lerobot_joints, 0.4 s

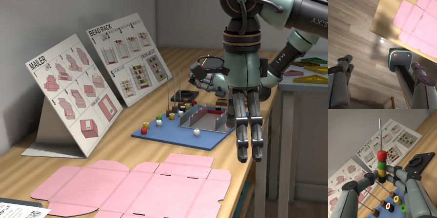R joints -16 16 52 -122 -57 -68, 348 -544 113, 73 -69 1, -51 -55 -66, 12, tips 0 -15 145, 12 14 146, -12 14 147. L joints -1 35 115 38 -109 105, 396 363 261, 0 0 -100, 0 -100 0, 126, tips 0 75 145, 12 -74 147, -12 -74 147. Torso joints 931. Base. Camera 586 1206 599, -7 -95 -32, -100 8 -2
{"right_j1.pos": -16.2, "right_j2.pos": 15.8, "right_j3.pos": 52.2, "right_j4.pos": -121.6, "right_j5.pos": -57.4, "right_j6.pos": -68.2, "right_grip.pos": 9, "right_thumb_x.pos": 0.0, "right_thumb_y.pos": -15.0, "right_thumb_z.pos": 145.1, "right_index_x.pos": 11.5, "right_index_y.pos": 14.2, "right_index_z.pos": 146.3, "right_middle_x.pos": -11.5, "right_middle_y.pos": 13.6, "right_middle_z.pos": 146.8, "left_j1.pos": -1.3, "left_j2.pos": 35.5, "left_j3.pos": 114.6, "left_j4.pos": 37.8, "left_j5.pos": -108.6, "left_j6.pos": 104.8, "left_grip.pos": 100, "left_thumb_x.pos": 0.0, "left_thumb_y.pos": 75.1, "left_thumb_z.pos": 145.4, "left_index_x.pos": 11.5, "left_index_y.pos": -74.1, "left_index_z.pos": 146.5, "left_middle_x.pos": -11.5, "left_middle_y.pos": -74.1, "left_middle_z.pos": 146.5, "t1.pos": 930.7, "forward.pos": 0.0, "left.pos": 0.0, "turn_left.pos": 0.0}

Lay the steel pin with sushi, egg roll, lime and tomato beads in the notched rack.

{"right_j1.pos": -11.4, "right_j2.pos": 9.4, "right_j3.pos": 49.4, "right_j4.pos": -113.2, "right_j5.pos": -68.1, "right_j6.pos": -45.6, "right_grip.pos": 0, "right_thumb_x.pos": 0.0, "right_thumb_y.pos": -6.6, "right_thumb_z.pos": 141.9, "right_index_x.pos": 11.5, "right_index_y.pos": 9.0, "right_index_z.pos": 144.7, "right_middle_x.pos": -11.5, "right_middle_y.pos": 6.0, "right_middle_z.pos": 143.9, "left_j1.pos": -1.3, "left_j2.pos": 35.5, "left_j3.pos": 114.6, "left_j4.pos": 37.8, "left_j5.pos": -108.6, "left_j6.pos": 104.8, "left_grip.pos": 100, "left_thumb_x.pos": 0.0, "left_thumb_y.pos": 75.2, "left_thumb_z.pos": 145.4, "left_index_x.pos": 11.5, "left_index_y.pos": -74.1, "left_index_z.pos": 146.5, "left_middle_x.pos": -11.5, "left_middle_y.pos": -74.1, "left_middle_z.pos": 146.5, "t1.pos": 930.8, "forward.pos": 0.0, "left.pos": 0.0, "turn_left.pos": 0.0}
